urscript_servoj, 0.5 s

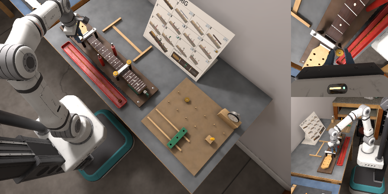R joints -43 12 105 0 63 91, 402 322 91, 1 0 -100, -74 -67 0, 32. Torso joints 355. Camera 251 -362 891, 20 23 -95, 72 -70 -2
servoj([-0.7579, 0.2147, 1.8291, -0.0048, 1.0946, 1.5938])
rq_move(182)
set_torso([0.355])

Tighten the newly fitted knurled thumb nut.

servoj([-0.7571, 0.2143, 1.8279, -0.0024, 1.0978, 0.3661])
